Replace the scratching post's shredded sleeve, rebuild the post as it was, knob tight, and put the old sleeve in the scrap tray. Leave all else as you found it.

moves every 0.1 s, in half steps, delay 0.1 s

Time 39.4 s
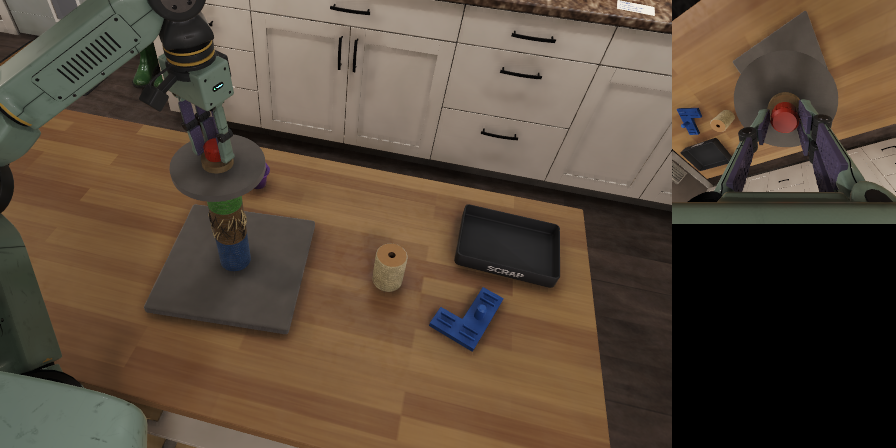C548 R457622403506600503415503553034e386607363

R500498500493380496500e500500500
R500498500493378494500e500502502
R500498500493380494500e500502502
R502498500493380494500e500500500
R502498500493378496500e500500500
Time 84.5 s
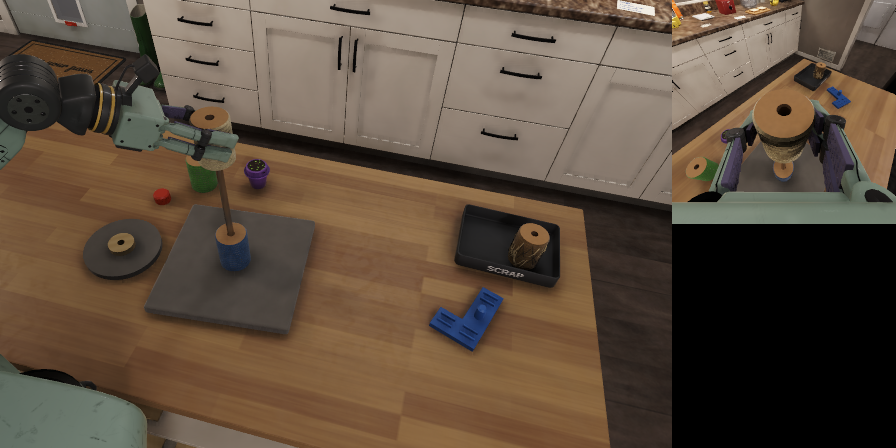C548 R458617403579550536542500409056e348643348

R500572500
R498586500
R498590500
R498592500
R500594500
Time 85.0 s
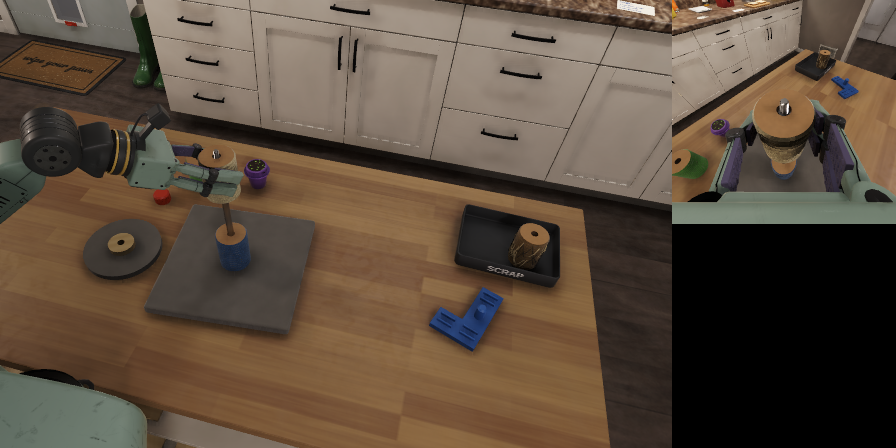C548 R458638403579550536542500409056e344655344

R500590500
R500586498
R499574498e496552483
R498550500500500502500e500536492
R500526500
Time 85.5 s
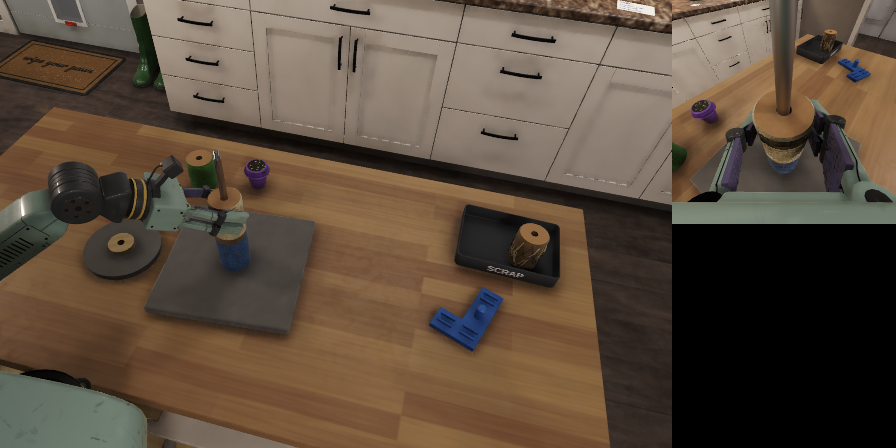C548 R458659403579549536542500409056e342671339

R500510500
R500504500500500500523
hold
hold
hold
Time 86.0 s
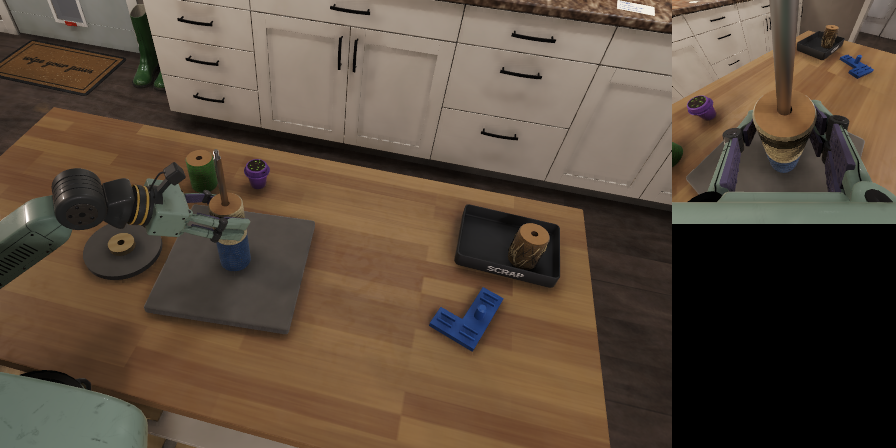C548 R458662403579550536542500409065e342673339

hold
hold
hold
hold
R480498489
R456494479500500500509
